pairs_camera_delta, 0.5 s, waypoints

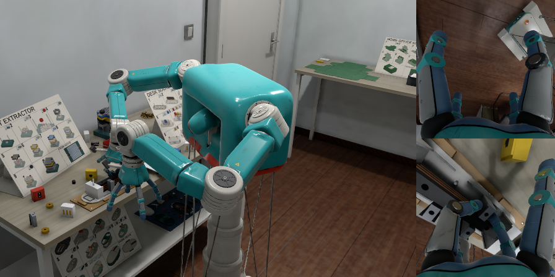R -376 136 1732, -22 82 53, 58 -33 74, 18, tips 0 -16 123, 87 0 116, 0 15 123, -84 0 118. L -211 183 1252, -4 91 41, -44 -39 81, 126, tips 0 73 123, 73 0 123, 0 -73 123, -73 0 123. Base. Camera 912, 4 -91 -41

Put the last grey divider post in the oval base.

R: position x=+1 y=-16 z=-7 grip=+1 thumb thumb_x=+0 thumb_y=+0 thumb_z=+0 index index_x=+8 index_y=+0 index_z=-8 middle middle_x=+0 middle_y=+1 middle_z=+0 ring ring_x=-12 ring_y=+0 ring_z=-9 | L: position x=+0 y=+0 z=+0 | base forward=+0 left=+0 turn_left=+0.0
